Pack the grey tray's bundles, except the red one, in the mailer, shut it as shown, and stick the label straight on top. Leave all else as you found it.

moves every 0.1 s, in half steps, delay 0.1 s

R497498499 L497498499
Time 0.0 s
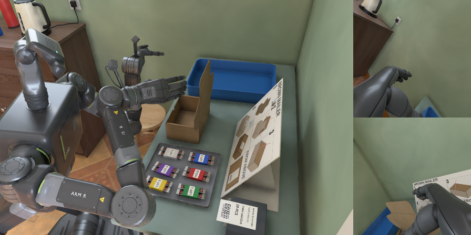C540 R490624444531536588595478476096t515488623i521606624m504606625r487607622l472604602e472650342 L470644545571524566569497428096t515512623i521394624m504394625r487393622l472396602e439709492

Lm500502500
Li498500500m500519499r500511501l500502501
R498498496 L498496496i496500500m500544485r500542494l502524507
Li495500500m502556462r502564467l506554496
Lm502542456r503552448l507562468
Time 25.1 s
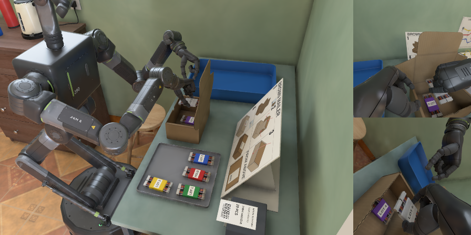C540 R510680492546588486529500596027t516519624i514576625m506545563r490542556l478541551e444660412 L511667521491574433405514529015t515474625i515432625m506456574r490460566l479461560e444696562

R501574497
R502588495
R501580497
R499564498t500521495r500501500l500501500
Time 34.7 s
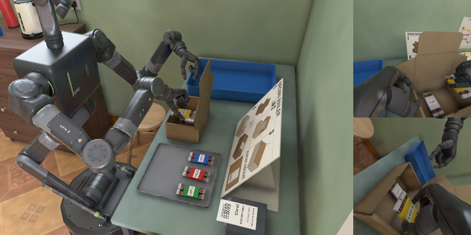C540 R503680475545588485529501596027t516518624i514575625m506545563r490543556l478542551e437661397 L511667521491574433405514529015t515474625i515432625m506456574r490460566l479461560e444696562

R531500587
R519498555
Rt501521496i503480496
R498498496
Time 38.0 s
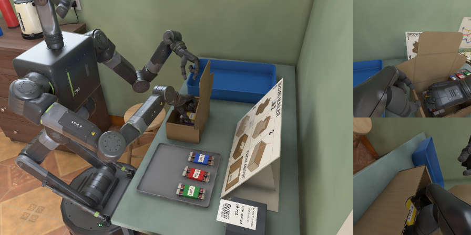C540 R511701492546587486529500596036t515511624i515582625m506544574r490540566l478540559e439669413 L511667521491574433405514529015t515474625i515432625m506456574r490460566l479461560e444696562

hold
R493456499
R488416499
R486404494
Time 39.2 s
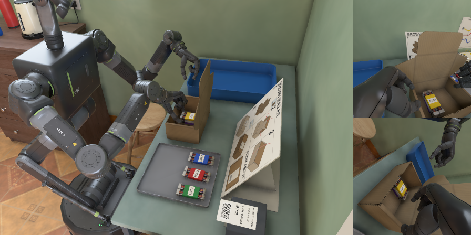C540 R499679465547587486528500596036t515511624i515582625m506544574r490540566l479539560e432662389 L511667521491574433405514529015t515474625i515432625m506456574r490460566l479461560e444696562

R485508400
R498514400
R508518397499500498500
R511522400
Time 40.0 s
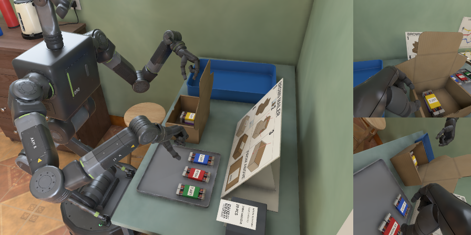C540 R500687421549586487526499596035t515512624i515581625m506544574r490540566l479539560e408660367 L511667521491574433405514529015t515474625i515432625m506456574r490460566l479461560e444696562

R513522399
R514522401
R513520408499498498500
R507512444
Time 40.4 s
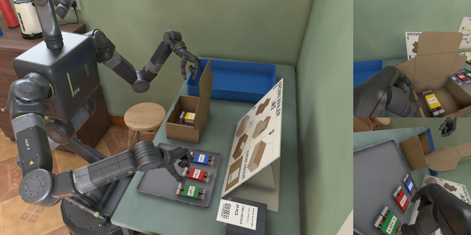C540 R504692399549586488525499597035t515512624i515581625m506544574r490540566l479539560e403660364 L511667521491574433405514529015t515474625i515432625m506456574r490460566l479461560e444696562

R502502481
hold
hold
R498498501
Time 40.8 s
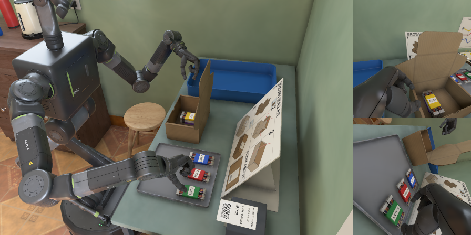C540 R504693394550586488525499597035t515512624i515581625m506544574r490540566l479539560e402660364 L511667521491574433405514529015t515474625i515432625m506456574r490460566l479461560e444696562

hold
R502510499
R510532497e511506508
R514544497500498500500
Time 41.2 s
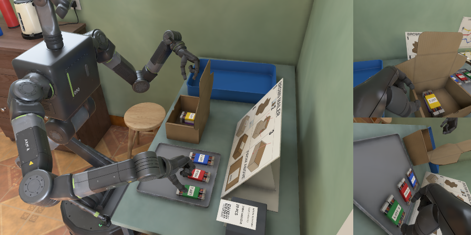C540 R505697394550586488525500597035t515512624i515581625m506544574r490540566l479539560e403660365 L511667521491574433405514529015t515474625i515432625m506456574r490460566l479461560e444696562

R513542498
R504538500
R500534500
R498524501
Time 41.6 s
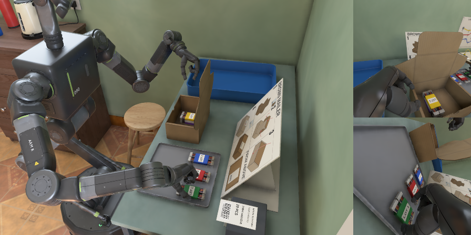C540 R507705393550586488524500597035t515512624i515581625m506544574r490540566l479539560e404663367 L511667521491574433405514529015t515474625i515432625m506456574r490460566l479461560e444696562

R498508501
R498500501i500501500
hold
Rt500505500i500495500
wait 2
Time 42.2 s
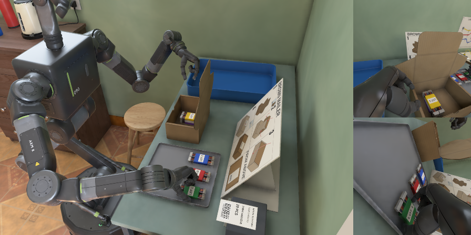C540 R507707393550586488524500597035t515512624i515581625m506544574r490540566l479539560e404664368 L511667521491574433405514529015t515474625i515432625m506456574r490460566l479461560e444696562

Rt500504500i500495500
Rt500504500i500495500
Rt501500500i500499500
Rt501507499i501492499m500500499l500500499
Rt502515497i502484497m500500497r500500497l500500497
Rt502522495i503478495
Rt502521496m500500497r500500497l501500497
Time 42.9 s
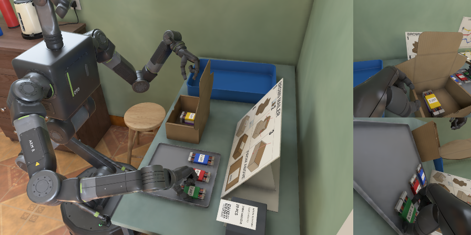C540 R507707393550586488524500597027t514518624i515576625m506544572r490540564l479539558e404664368 L511667521491574433405514529015t515474625i515432625m506456574r490460566l479461560e444696562

Rt502522496i503477495m500500497r500500497l501501497
Rm500500497
Rm500500497r500500497l500500498
Rm500500497r500500497l500500498
hold
R496480502i503478495m500500497r499501498l500501498
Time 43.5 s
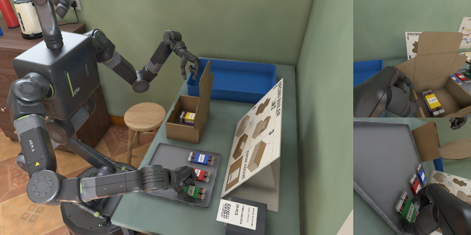C540 R507707393550586488524500597026t514518624i515575625m506544567r491540560l479539554e404664368 L511667521491574433405514529015t515474625i515432625m506456574r490460566l479461560e444696562

R496444505
R490422521t502520496i502479496m500501497r500501498
R479430547
R472446573499502503500t502521496i502478495r500501499l500501499
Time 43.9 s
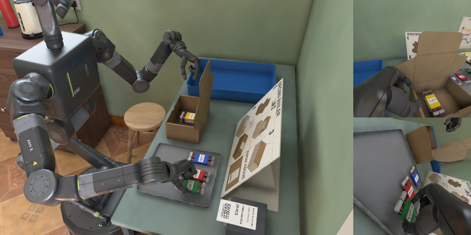C540 R506697395550586488524500597026t515518624i516575625m506544564r490541558l479540552e404661366 L511667521491574433405514529015t515474625i515432625m506456574r490460566l479461560e444696562

R467458589499504503500
R464462600501504502500t501513498i501487497r499501499e506490499
R462462601501504502500t501507499i501492499r500501499e514490502
R464462601
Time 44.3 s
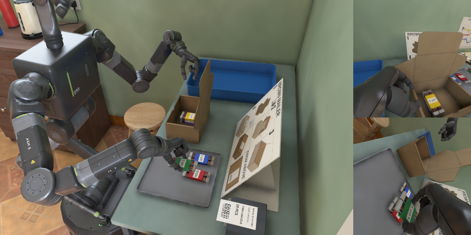C540 R500688414548586486526500597027t515518624i515575626m506545563r490542556l478541551e404659365 L511667521491574433405514529015t515474625i515432625m506456574r490460566l479461560e444696562

R471470601501502502500t501511498i501489498r500501500
R482474601504502503500t501515497i501485497
R492478603t501517497i502483496
R507484602501502502500t501519496i502481496
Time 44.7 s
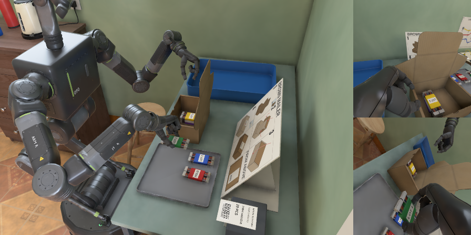C540 R494681436547587486528500596028t515517624i515575625m506545563r490543556l478541551e412659369 L511667521491574433405514529015t515474625i515432625m506456574r490460566l479461560e444696562

R519492603t501521495i502479495
R529496604t501523495i502478495
R533498604
R533498604
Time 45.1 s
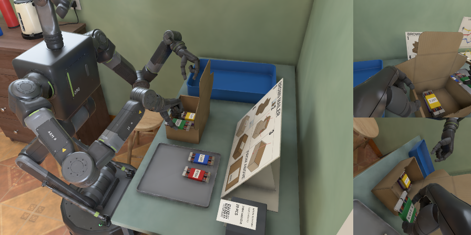C540 R498680459546588486529500596027t515518624i514575625m506545563r490543556l478541551e427661383 L511667521491574433405514529015t515474625i515432625m506456574r490460566l479461560e444696562

R534500602
R535500603
R538500604
R528498580501500497500
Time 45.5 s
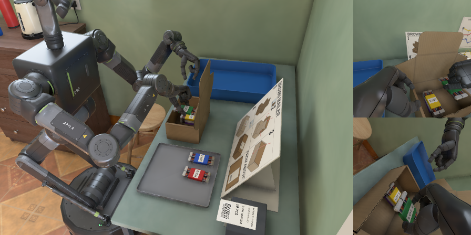C540 R506680482545588486529500596027t515518624i514575625m506545563r490543556l478541551e440660402 L511667521491574433405514529015t515474625i515432625m506456574r490460566l479461560e444696562

R512498537
hold
R497498495t501522495i503479495 L497496495500500500500
hold
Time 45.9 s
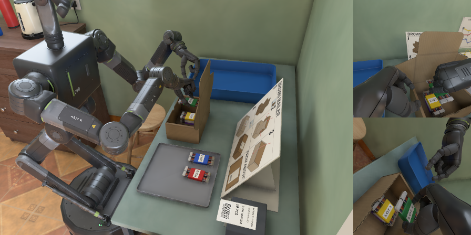C540 R510680492546588486529500596027t515518624i514575625m506545563r490543556l478541551e444659412 L511667521491574433405514529015t515474625i515432625m506456574r490460566l479461560e444696562

R500514500
R502544499
R501562497
R502562495
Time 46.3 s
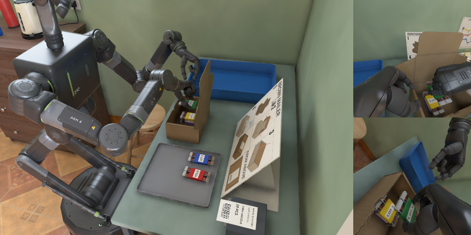C540 R510685492546588486529500596027t514518624i515575625m506545563r490543556l478541551e443661412 L511667521491574433405514529015t515474625i515432625m506456574r490460566l479461560e444696562

R501552497
R499538498
R497524499t501511498i502489498
Rt500499500i500499500
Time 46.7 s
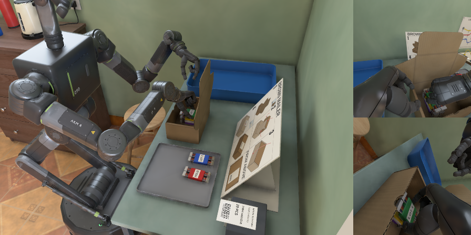C540 R511697492546588486529500596027t514518624i515575625m506545563r490543556l478541551e440667412 L511667521491574433405514529015t515474625i515432625m506456574r490460566l479461560e444696562

R497500499i500501500
Rt500499500i499502500
Rt500499500i500502500
Rt500498500i500502500
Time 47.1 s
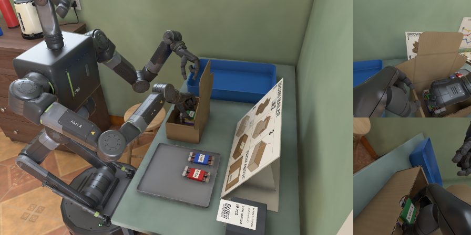C540 R511698492546588486529500596030t514516624i515577625m506545563r490543556l478541551e440668412 L511667521491574433405514529015t515474625i515432625m506456574r490460566l479461560e444696562

Rt500495500i500505500m500499504r500499502l500500502
Rm500498507r500498506l500499503
Rt501497500m500499509r500499505l501498506
Ri501501500r500499503
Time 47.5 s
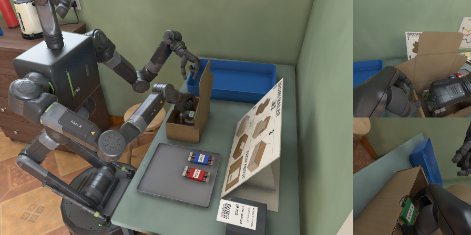C540 R511698492546588486529500596036t514511624i514582625m506543568r490541560l478541553e440668412 L511667521491574433405514529015t515474625i515432625m506456574r490460566l479461560e444696562

Rt501500500m500501504r500500502l500500503
Rm500500502r500500502l500500502
Rm500500502r500500502l500500502
Rr500500502
Rr500500502
R496474500l500500501
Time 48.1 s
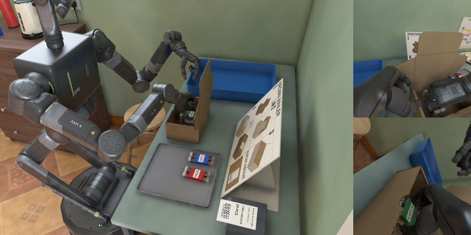C540 R511698492546588486529500596037t515511624i515582625m506543574r490541564l479539559e440668412 L511667521491574433405514529015t515474625i515432625m506456574r490460566l479461560e444696562

R489432501
R483412493r500499501e518456486
R478422475
R473446448
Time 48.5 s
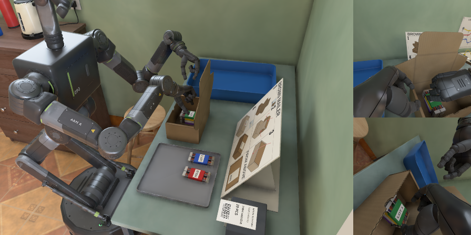C540 R509687492547587486529499596037t515511624i515582625m506543574r490541565l478539560e442663411 L511667521491574433405514529015t515474625i515432625m506456574r490460566l479461560e444696562

R465472423
R460488406
R459498398497500499500
R458498396
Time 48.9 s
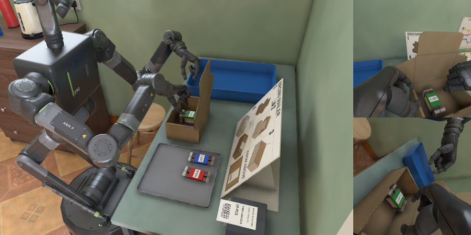C540 R502679477547587486529499596037t515511624i515582625m506543574r490540566l478539560e437661397 L511667521491574433405514529015t515474625i515432625m506456574r490460566l479461560e444696562

R459498398500500500500
R460500397
R463502393
R475506398500498500500
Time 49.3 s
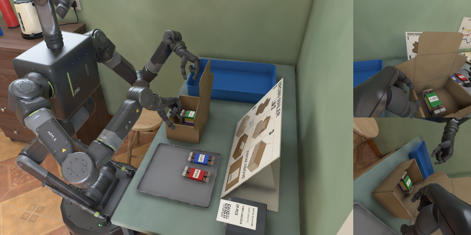C540 R494679454548587486529500596037t515511624i515582625m506543574r490540566l478539560e423661379 L511667521491574433405514529015t515474625i515432625m506456574r490460566l479461560e444696562

R489510409
R507516422t500501500i500499500
R525522435497500499500 L498498501
R545530448
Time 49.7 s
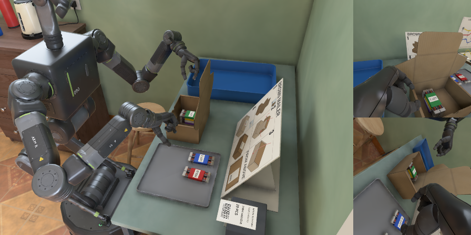C540 R491682435548587487528499596037t515511624i515582625m506543574r490540566l478539560e409659368 L511667521491574433405514529015t515474625i515432625m506456574r490460566l479461560e444696562

R565536460
R578542469
R586544470499500498500
R567534477
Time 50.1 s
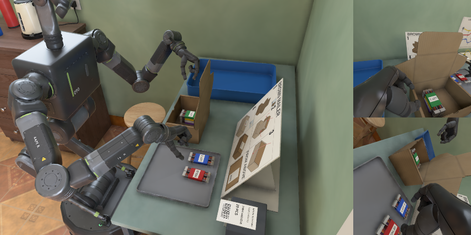C540 R507691424548586486528500596036t515512624i515582625m506543574r490540566l478539560e414661372 L511667521491574433405514529015t515474625i515432625m506456574r490460566l479461560e444696562

R529516492
hold
R496496500
hold
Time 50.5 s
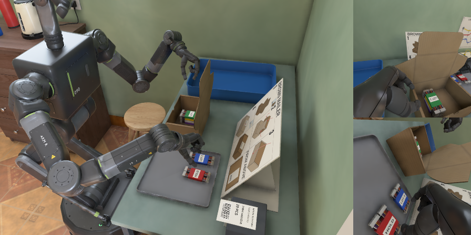C540 R514695422549586486528500596036t515512624i515582625m506543574r490540566l478539560e417662374 L511667521491574433405514529015t515474625i515432625m506456574r490460566l479461560e444696562

R505510506502498499500t500499500i500502500
R514528518
R516536530500498500500
R514528536
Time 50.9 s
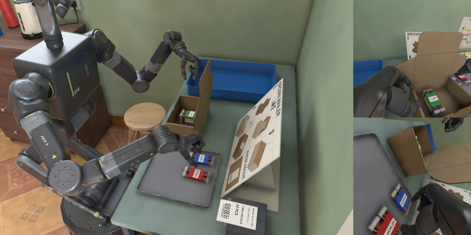C540 R515698423549586487527499596037t515511624i515583625m506543574r490540566l478539560e418664376 L511667521491574433405514529015t515474625i515432625m506456574r490460566l479461560e444696562

R511520530499498498500
R506518520
R502518513e505502506
R498520505
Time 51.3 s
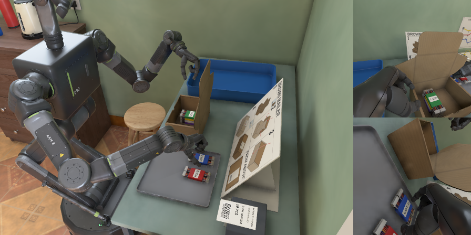C540 R518703430550586487526500597037t515511624i515583625m506543574r490540566l478539560e421666381 L511667521491574433405514529015t515474625i515432625m506456574r490460566l479461560e444696562

R498516501
R497508499
hold
hold
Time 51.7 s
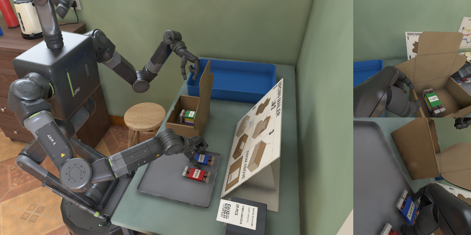C540 R518707431550586487526500597037t515511624i515584625m506543574r490540566l478539560e421667381 L511667521491574433405514529015t515474625i515432625m506456574r490460566l479461560e444696562

Rt500505500i500494500
Ri500489500
Rt500505500
Rt500504500i500495500
Rt500501500i500499500
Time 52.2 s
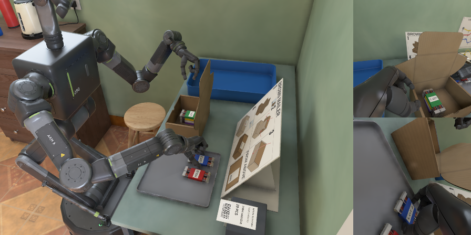C540 R518707431550586487526500597030t515515624i515576626m506543574r490540566l478539560e421667381 L511667521491574433405514529015t515474625i515432625m506456574r490460566l479461560e444696562

Rt500508499i501491498m500500499r500500499l501500499
Rt501516498i502483497m500500497r500500497l501500497
Rt502521496i503478495
Rt502521496m500500497r500500497
Rt502523496i503478495m500500497r500500497l500500498
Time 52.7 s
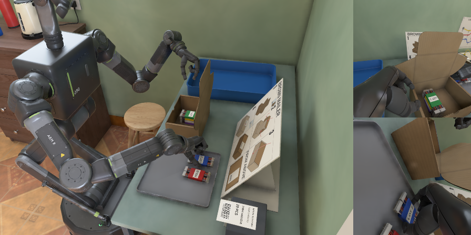C540 R518707431550586487526500597027t515516624i515574625m506543571r490540563l479540557e421667381 L511667521491574433405514529015t515474625i515432625m506456574r490460566l479461560e444696562

Rm500500497l500500498
Rm500500497r500500497l501501498
Rm500500497r500500497l501501498
R497490499
R495474496t502520496i502480495m500500497r500501497l500500498
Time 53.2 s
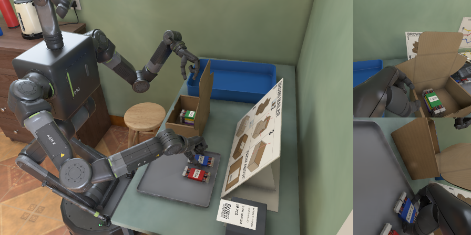C540 R518707431550586487526500597027t515517624i516574625m506544567r490540560l479540554e421667381 L511667521491574433405514529015t515474625i515432625m506456574r490460566l479461560e444696562

R492462480m500500497l500500498
R481466458i501481495
R466468459t501519496m500501498r499501499l500501499
R451464483501502502500
